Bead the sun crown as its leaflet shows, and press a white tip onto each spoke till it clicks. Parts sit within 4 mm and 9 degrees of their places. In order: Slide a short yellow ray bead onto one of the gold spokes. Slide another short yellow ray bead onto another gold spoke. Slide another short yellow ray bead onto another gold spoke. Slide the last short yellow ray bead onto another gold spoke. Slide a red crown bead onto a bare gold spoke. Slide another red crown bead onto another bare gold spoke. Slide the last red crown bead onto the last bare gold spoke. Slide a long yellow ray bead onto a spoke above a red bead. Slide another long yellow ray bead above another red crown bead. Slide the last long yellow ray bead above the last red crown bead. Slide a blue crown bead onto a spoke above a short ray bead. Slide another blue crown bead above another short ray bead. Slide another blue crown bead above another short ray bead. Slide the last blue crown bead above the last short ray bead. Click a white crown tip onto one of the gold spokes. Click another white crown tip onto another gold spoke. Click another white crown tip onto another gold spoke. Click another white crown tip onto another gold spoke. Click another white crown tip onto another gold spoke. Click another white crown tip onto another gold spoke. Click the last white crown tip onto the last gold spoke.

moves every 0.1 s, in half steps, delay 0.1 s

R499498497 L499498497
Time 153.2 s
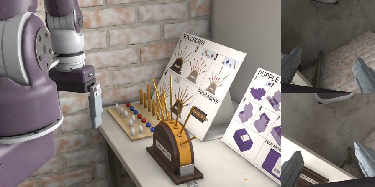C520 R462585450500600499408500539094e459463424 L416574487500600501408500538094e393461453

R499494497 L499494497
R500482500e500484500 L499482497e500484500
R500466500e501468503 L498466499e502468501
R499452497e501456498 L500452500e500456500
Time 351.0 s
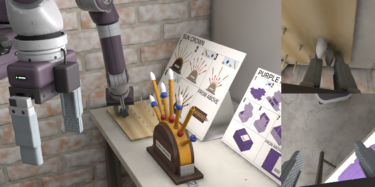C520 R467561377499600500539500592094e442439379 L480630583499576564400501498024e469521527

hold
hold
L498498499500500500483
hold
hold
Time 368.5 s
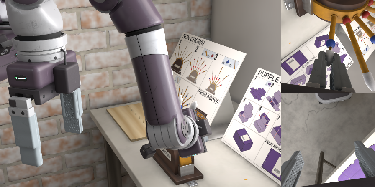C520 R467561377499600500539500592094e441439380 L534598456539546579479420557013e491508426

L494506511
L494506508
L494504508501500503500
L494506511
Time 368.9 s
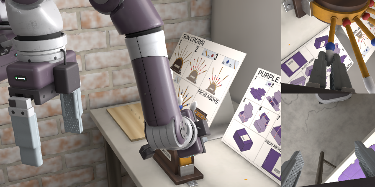C520 R467561377499600500539500592094e441439380 L534599457540546579479420557013e491509426

hold
hold
hold
L496502503
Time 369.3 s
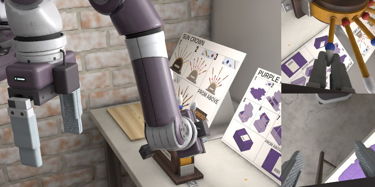C520 R467561377499600500539500592094e441439380 L534599457540546579480420556013e491509426

L497500501498498499510
L498498499498500499508
hold
hold
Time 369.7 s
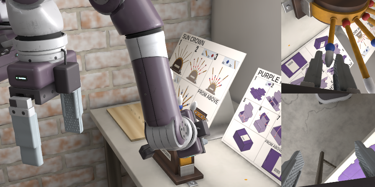C520 R467561377499600500539500592094e441439380 L534599457540546579480420557021e491509426

hold
hold
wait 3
L489496494
L478494486
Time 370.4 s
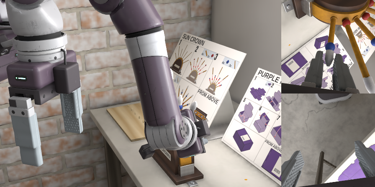C520 R467561377499600500539500592094e441439380 L534599457540546579480420557021e491509425

L459488474
L444480466500498500515
L432468466
Re499500497 L425460474500500500521e452458470
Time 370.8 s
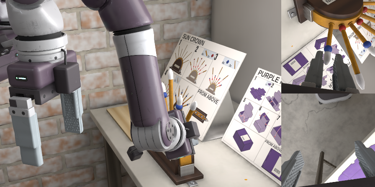C520 R467561377499600500539500592094e441439380 L524596451539547579480420557036e484503419

L427456484
L434454492502498501507
L452464497
L470478500
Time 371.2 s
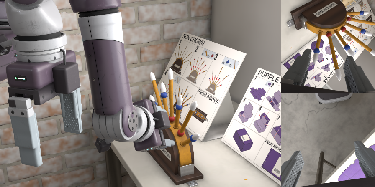C520 R467561377499600500539500592094e441439380 L509587448540547579480420557061e475494415

L486490501
L495496502
hold
hold
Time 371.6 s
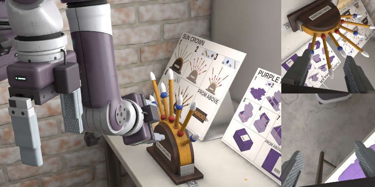C520 R467561377499600500539500592094e441439380 L507585448539546579480420557061e474493414

hold
hold
hold
hold
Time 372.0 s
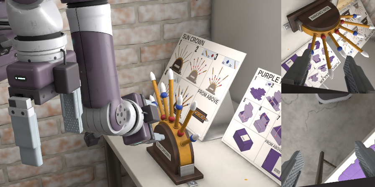C520 R467561377499600500539500592094e441439380 L507585448539546580480420556061e474493414

hold
hold
hold
hold
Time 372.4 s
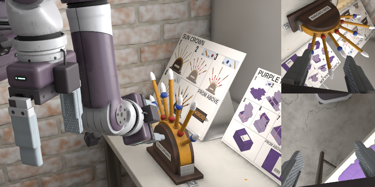C520 R467561377499600500539500592094e441439380 L507585448539546580480420556061e474493414

done
